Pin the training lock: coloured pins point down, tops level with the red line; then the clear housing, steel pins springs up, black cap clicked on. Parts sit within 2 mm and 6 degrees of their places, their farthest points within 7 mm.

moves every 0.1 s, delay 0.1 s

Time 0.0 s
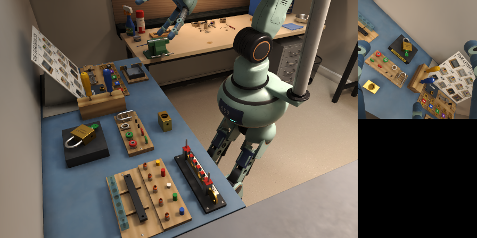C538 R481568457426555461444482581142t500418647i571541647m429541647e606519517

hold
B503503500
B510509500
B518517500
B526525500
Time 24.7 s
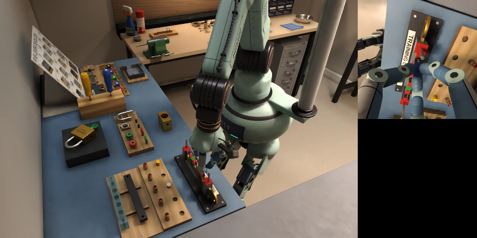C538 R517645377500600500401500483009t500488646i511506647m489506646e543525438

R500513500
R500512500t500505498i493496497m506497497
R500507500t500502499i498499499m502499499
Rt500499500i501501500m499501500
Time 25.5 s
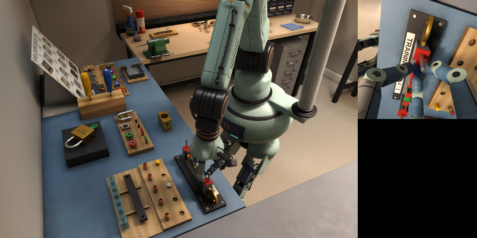C538 R517652377500600500401500483017t500484647i514508647m485508646e541528435

hold
hold
hold
R500492500t500496500i503502499m497502500
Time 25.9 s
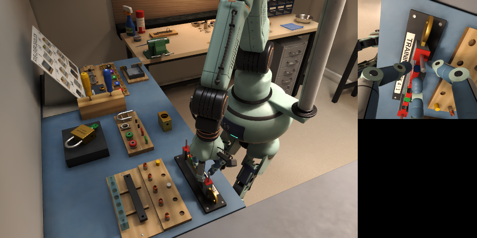C538 R517652377500600500401500483020t500482647i516509647m484509646e541528435

R499484501
R493476504500497500500i503502500
R484473509500494500500
R472480517500490501500
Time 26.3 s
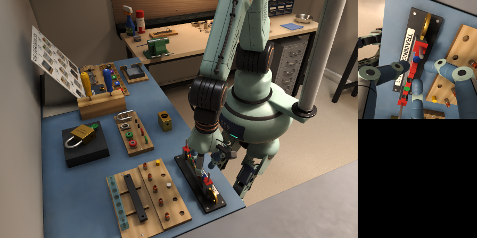C538 R515644378500600500402500480027t500478647i519511646m481511646e542525438

R462494524501486501500
R458502526501484500500
R457505525500484500500
R460513523500485500500
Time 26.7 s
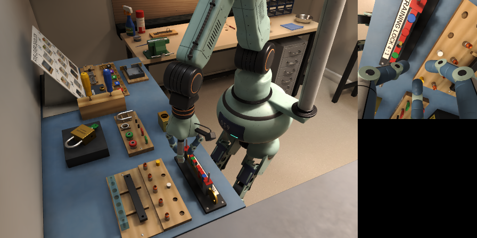C538 R496642390500600499409500458028t500478647i519511647m481511646e537524444

R464522522501486501500
R469530519501488501500
R475532515500490501500
R482526511500493501500
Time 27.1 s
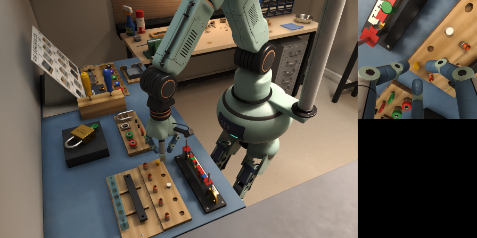C538 R484652397500600500417500444028t500478647i519511647m481511646e530528442

R488517507500496501500
R494508503500498500500
hold
hold
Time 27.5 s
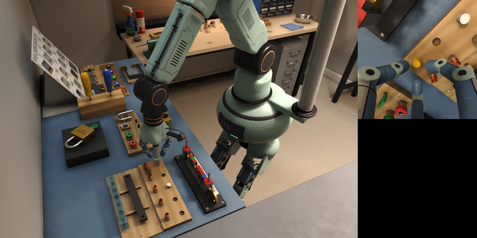C538 R480658400500600500421500439028t500478647i519511647m481511646e524533440

hold
R501506501t500502499i498499499m502499499
R501512501t500505498i494496497m506497497
R501514500t500501500i498499500m501499500
R501512500t500503499i496498499m503498499
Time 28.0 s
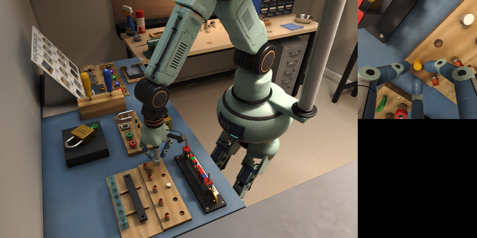C538 R480661400500600500421500439023t500480646i517510646m483510645e523534440

R502508501t500504499i494497498m505497498
Rt500499500i500500501m499500500
R500500500t500502500i498499499m502499500
Rt500498501i502501501m498501502
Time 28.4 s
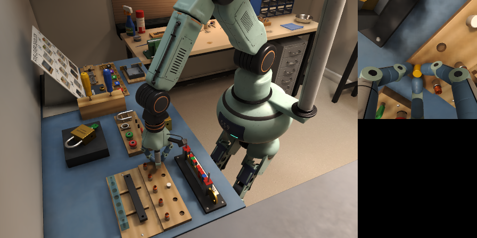C538 R480664400500600500421500439015t500483645i512507645m487508644e522535438

Rt500503499i497498498m503498499
Rt500502502i499500502m501500502
Rt500502501m502499501
Rt500503501i499499502
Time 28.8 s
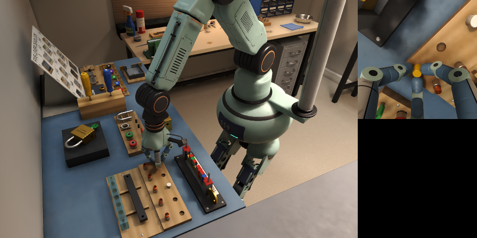C538 R480664400500600500421500439014t500484645i512507645m487507645e522535438

Rt500505500i497498500m504498500
Ri496497500
Rt500501499i498498499m501499499
Rt500504497i493496496m505497496
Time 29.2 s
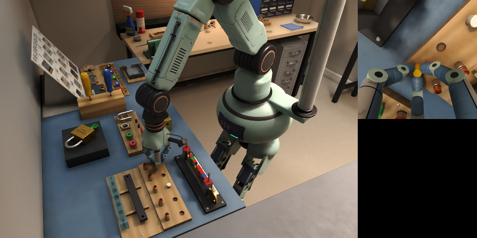C538 R480664400500600500421500439011t500487647i511507648m488507647e522535438

Rt500506496i491495494m508495495
R500499500t500504498i494497496m505497497
R500492500i495497497
R501482500
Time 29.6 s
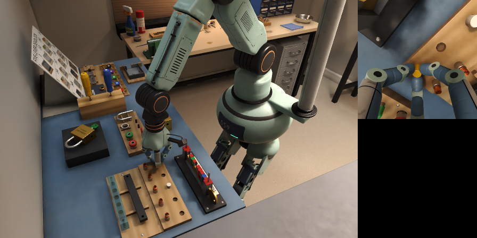C538 R480664400500600500421500439010t500487646i510506646m488507646e522535438

R505468500
R511458501
R524459501
R536467501t500505498i494496497m506497497
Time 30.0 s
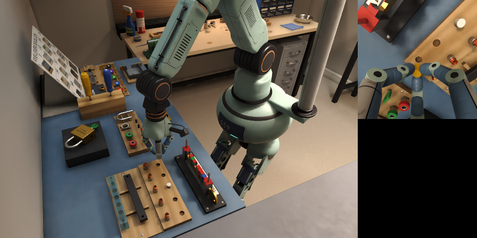C538 R482651400500600500421500439010t500487646i511506646m488507646e529529444

R544480502i493496497m507496497
R546492502t500506497i492495496
R537498502
R525500501m507496496
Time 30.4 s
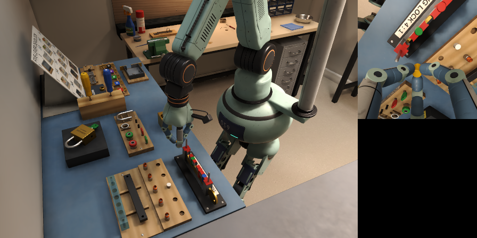C538 R502642401500600500421500439009t500487646i510506646m488507646e543520452

R512501500
R503500500
hold
hold
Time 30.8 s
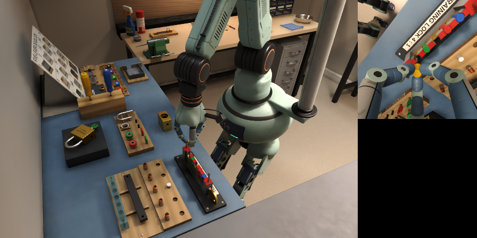C538 R507642401500600500421500439009t500487646i510506646m488506646e544519452

R500508499
R500516499501500500500
R500519499
R500517500
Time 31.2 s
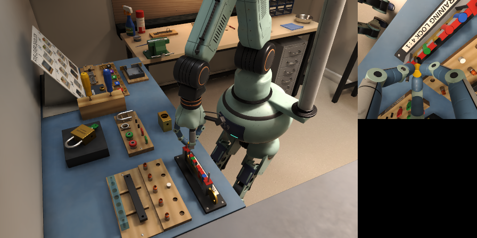C538 R507646401500600501421501439009t500487646i510506646m488506646e542521449

R501514500
R500511500t500504498i494496497m506497497
R500506500t500501499i498499499m502499499
Rt500499500i501501500m499501500
